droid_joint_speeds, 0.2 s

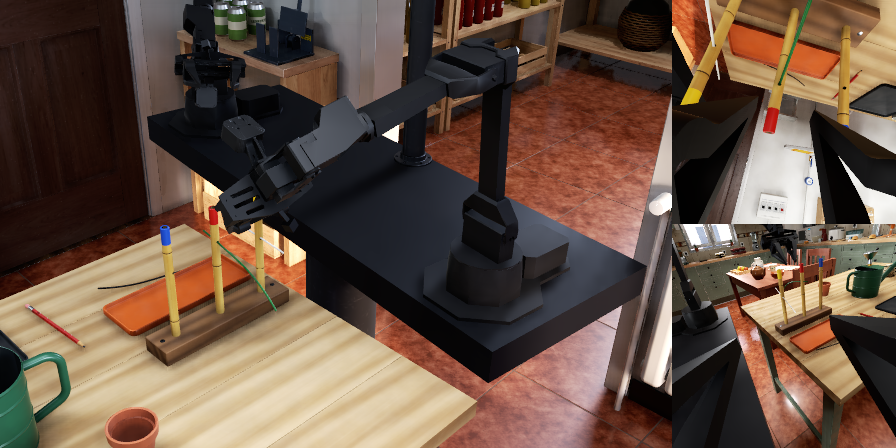R joints 59 -33 156 163 27 7, 211 -166 1055, 39 91 -12, 92 -38 12, 66. L joints 2 5 99 44 74 -92, 454 320 1035, 9 -67 -74, 99 13 0, 40. Camera 984 1228 1627, -54 -68 -50, -79 61 1

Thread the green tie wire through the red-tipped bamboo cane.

[0.00, 0.00, 0.00, 0.00, 0.00, 0.00, 0.00, -0.24, -0.11, -0.19, -0.05, 0.37, 0.04, 0.40]
